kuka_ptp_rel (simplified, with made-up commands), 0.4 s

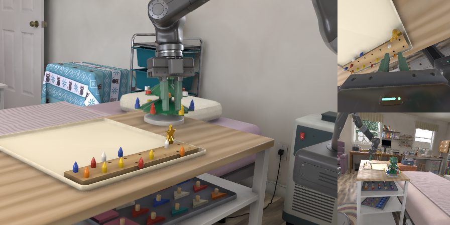R joints -39 40 85 14 63 -127, 433 285 917, -23 8 -97, -35 -93 0, 22. Torso joints 447. Base. Camera -381 1074 1158, 70 -67 -22, -68 -73 6

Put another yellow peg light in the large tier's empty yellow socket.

PTP_REL {A1 -10.16, A2 4.73, A3 -3.53, A4 0.30, A5 -1.24, A6 0.18}
